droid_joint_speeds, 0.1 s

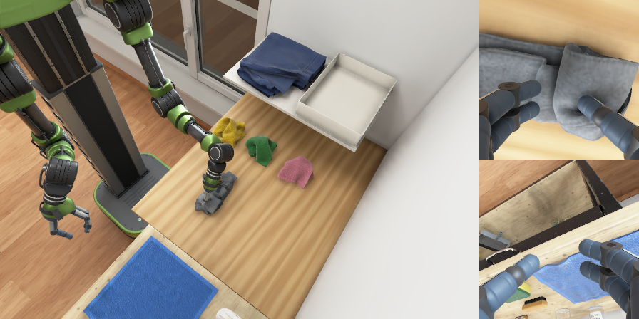R joints 13 -13 144 -43 -107 -95, 376 -362 231, 40 -11 -91, 33 94 4, 37, tips 0 -27 146, 12 27 146, -12 27 146. L joints -7 13 85 39 -84 110, 563 89 49, 1 -2 -100, 21 -98 2, 35, tips 0 27 145, 12 -25 146, -12 -26 146. Torso joints 672. Base. Camera 953 -297 1241, -30 43 -85, 77 64 5

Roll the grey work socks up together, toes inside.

[0.00, 0.00, 0.00, 0.00, 0.00, 0.00, 0.71, 0.000, 0.000, 0.000, 0.000, 0.000, 0.000, 0.000, 0.000, 0.000, 0.00, 0.02, 0.02, 0.00, -0.03, 0.03, 0.72, 0.000, 0.000, 0.000, 0.000, 0.000, 0.000, 0.000, 0.000, 0.000, 0.000, 0.000, 0.000, 0.00]
